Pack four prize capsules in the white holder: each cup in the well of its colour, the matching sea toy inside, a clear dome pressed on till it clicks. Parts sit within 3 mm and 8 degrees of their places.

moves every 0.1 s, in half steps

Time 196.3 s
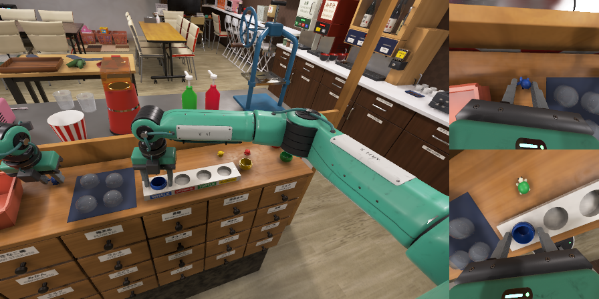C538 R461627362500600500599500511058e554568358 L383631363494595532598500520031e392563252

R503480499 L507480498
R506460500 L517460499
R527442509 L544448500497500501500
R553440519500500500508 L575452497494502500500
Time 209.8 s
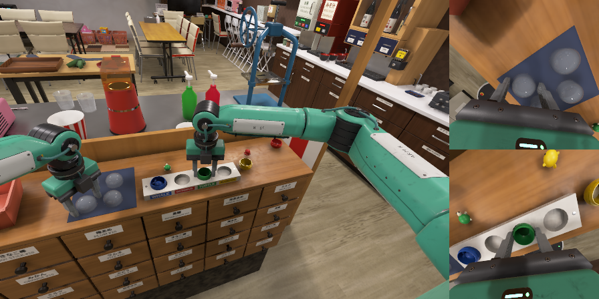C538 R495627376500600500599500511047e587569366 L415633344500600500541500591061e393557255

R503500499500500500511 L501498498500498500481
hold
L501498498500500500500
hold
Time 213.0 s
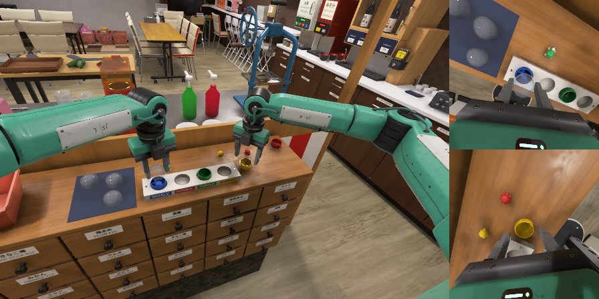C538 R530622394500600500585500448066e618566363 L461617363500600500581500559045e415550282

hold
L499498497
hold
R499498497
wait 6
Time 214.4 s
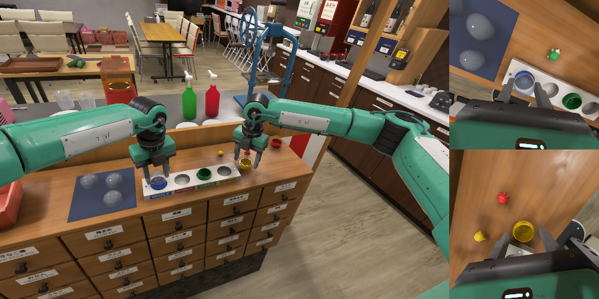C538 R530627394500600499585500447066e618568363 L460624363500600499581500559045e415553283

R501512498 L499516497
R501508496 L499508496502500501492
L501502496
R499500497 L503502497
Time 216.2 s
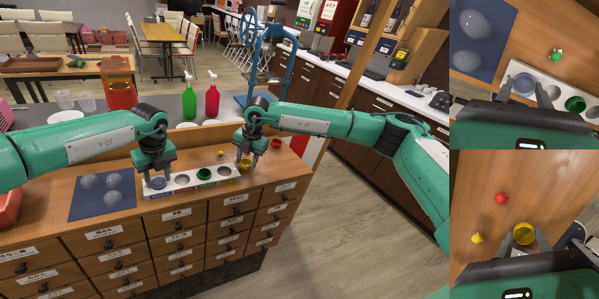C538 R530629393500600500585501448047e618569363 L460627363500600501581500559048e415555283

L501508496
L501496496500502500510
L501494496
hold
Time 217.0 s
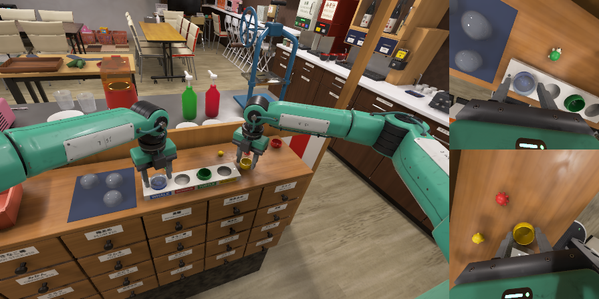C538 R530628394500600500585501447047e618569363 L460624363500600500581500558058e414554283

R482448486501486498500 L501446511500506500500e514476509
R466440476501472498500 L503444530500514500483e529482522
R446444466500456500500 L506470561500520500500e552500542
R433458459498448499500 L505504582500524500500
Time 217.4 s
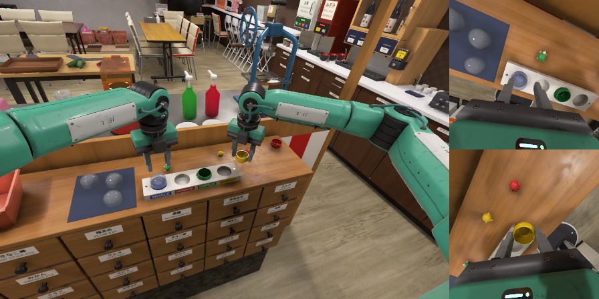C538 R525618391500600500592500460047e613564364 L461615368500600500585500553044e420550287

R435478460498444499500 L506528580500528500500
R445492463500444500500 L504534564500528500500
R462504473500454500500 L502532539502522501500
R478510482500466500500 L501524517502516501500
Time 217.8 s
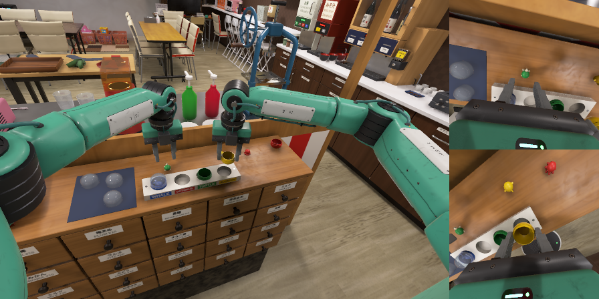C538 R513614383500600500600500499047e604563366 L462621384500600499593500536041e432556296

R490508491500482500500 L499514504
hold
hold
hold
hold
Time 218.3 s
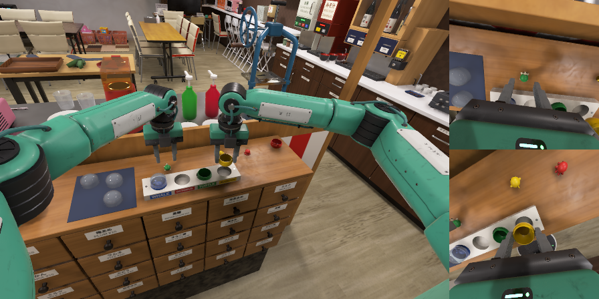C538 R511616382500600500599500511047e603564366 L462623385500600500595500531041e433558296

R501514496 L499516497500498500500
R501530496 L500532500500494500500
R501542496e496512501 L500538500
R499540497e494514500 L501528498
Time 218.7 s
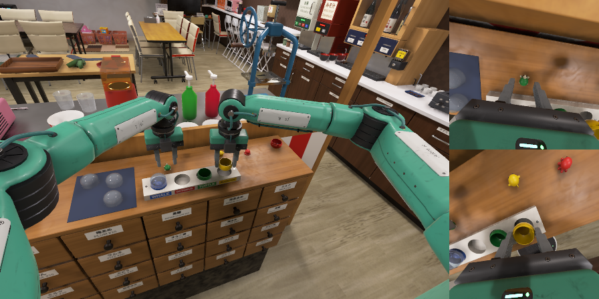C538 R511622382500600500599500510047e603566366 L462629386500600500594500534041e434561297

R499530497 L499516496
R499520496 L499508496
R501514496
hold
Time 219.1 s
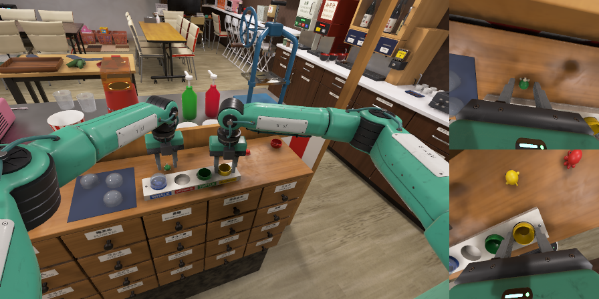C538 R511627382500600500599500510047e603568366 L462632386500600500594500534041e434562297

R499500497
R499500497
R499500497500500500511 L499498497500500500475
hold
hold
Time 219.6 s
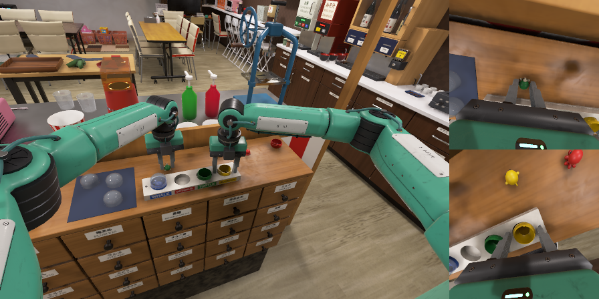C538 R511627382500600500599500510058e603568366 L462632386500600500594500534020e434562297

hold
hold
hold
R501480498 L501480496
R504460501 L506460494
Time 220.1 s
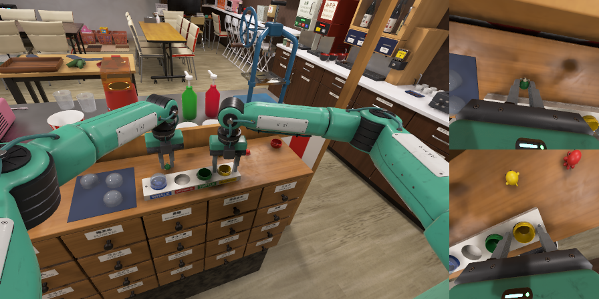C538 R511625382500600499599500510058e603568366 L462629386500600500594500534020e434561297

R520444515 L525444489
R540442532502500501508 L546440481
R561454551 L567444475
R575468562 L581452471
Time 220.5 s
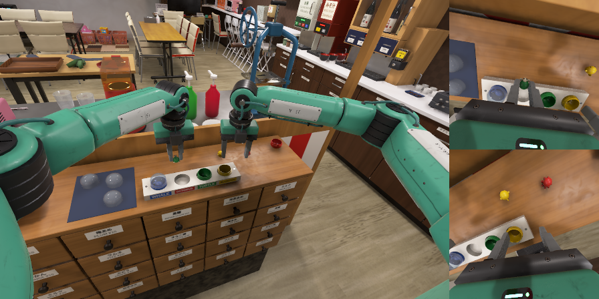C538 R521615390499600500599501511066e609563365 L473618382500600500594500534020e434554297

R581482568 L588464469
R580488570501500498500 L588474468
R581494568 L581490470
R581498568 L565502475501500498500
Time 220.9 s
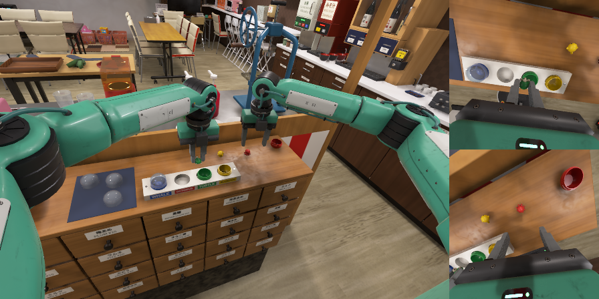C538 R538613405500600500599500511066e620563363 L490614377500600500594500534020e438550299

R581502568 L539514483
R579506568 L518518491
R579512568 L501514496
R578516565 L499504497
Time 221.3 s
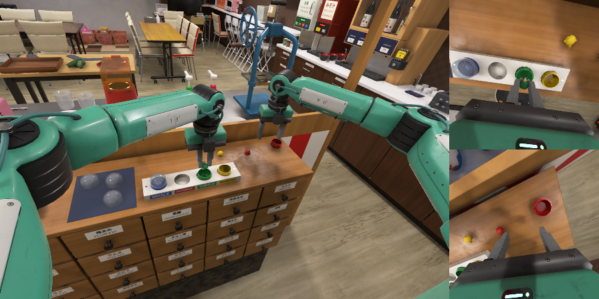C538 R555616421499600500599501511066e626564361 L494617375500600500594500534020e440552299

R568522556501500498500
R555526543
R534526526
R517522512
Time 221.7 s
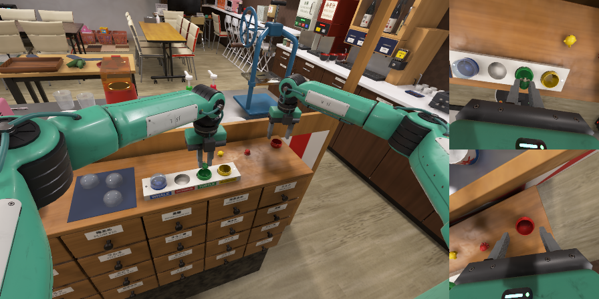C538 R565621429500600500599500511066e628566360 L494617376500600500594500534020e440552299

R503512503
hold
R499496497
hold
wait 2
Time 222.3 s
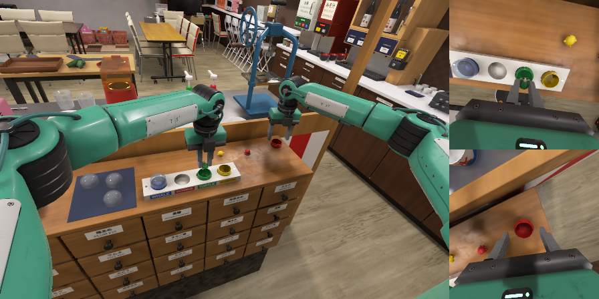C538 R565623430500600500599500511066e628567360 L494617376500600500594500534020e440552299

hold
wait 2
R499512497e493500502 L501516496
R499528497 L501534498e509516505
R499532497 L501538498e509516505
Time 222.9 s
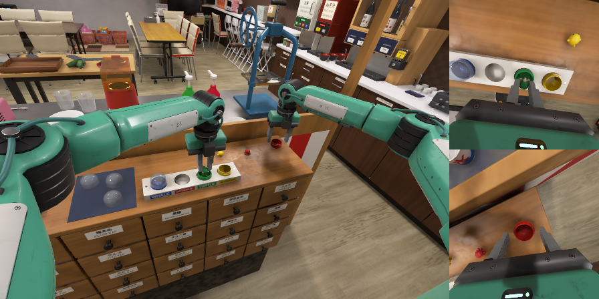C538 R565626430500600500599500511066e628567360 L494622376500600500594500534020e440554300

R499524497 L499524497e505512504
R499514496 L499516496e503518503
R499506496 L499506497
hold
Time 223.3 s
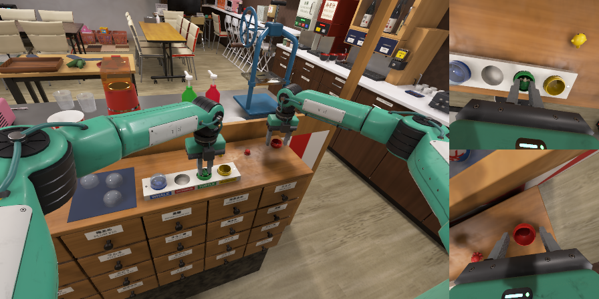C538 R565630430500600500599500511066e628568360 L494625376500600500594500534020e440556300

hold
R499498497500500500478 L499498496500500500510
L499498496500500500507
hold
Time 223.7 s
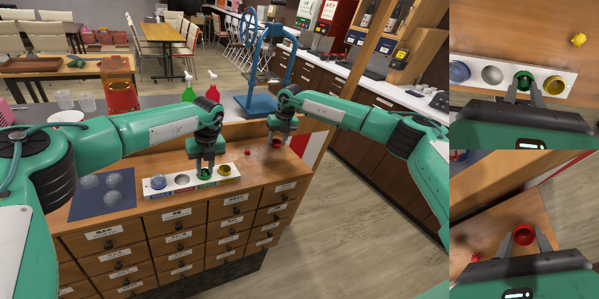C538 R565630430500600500599500511047e628568360 L495625376500600500594500534027e440556300

hold
hold
hold
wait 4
L499492497500500500493
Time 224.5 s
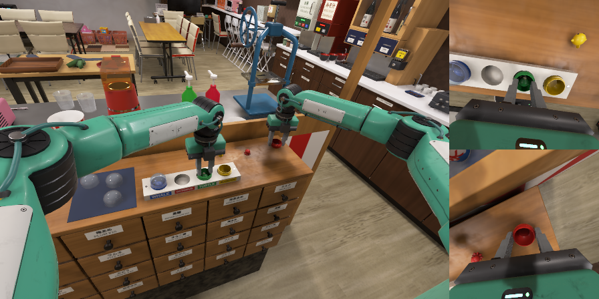C538 R565630430500600500599500511047e628568360 L495625376500600500594500534027e440556300

L499486497501500503473
L495484496507500511500
L494488494515500519500
L496492494519500525500
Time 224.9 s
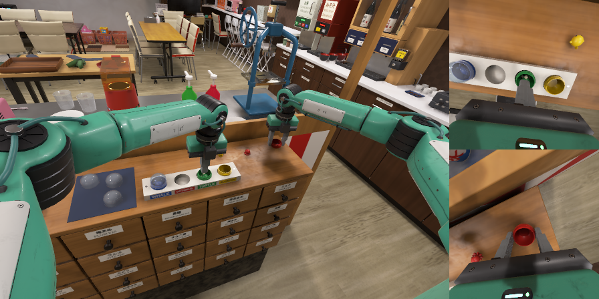C538 R565630430500600500599500511047e628568360 L494623375493600505594505534000e440552300

L499496496519500527500
L501500498517500525500
L501508498513500519500
L497514497507500511500
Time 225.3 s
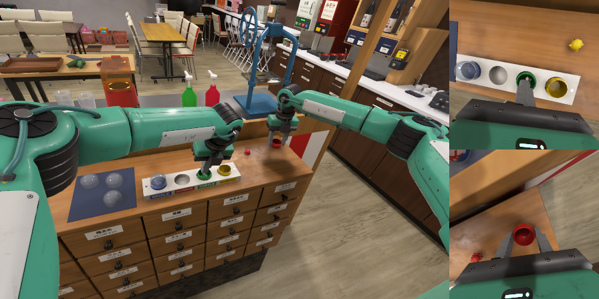C538 R565630430500600500599500511047e628568360 L494623375476596517592517535000e444547301

L499518496
L499516497
L499510497
hold
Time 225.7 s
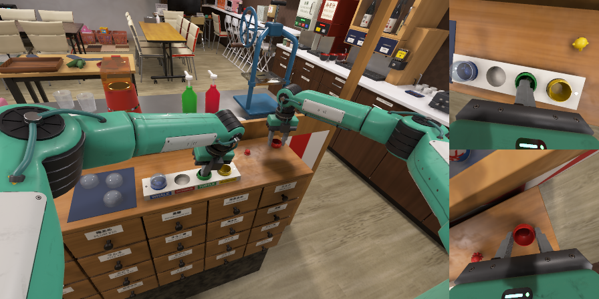C538 R565630430500600500599500511047e628568360 L494627375474595518592518535000e445549301

hold
hold
L496500499
L494500500
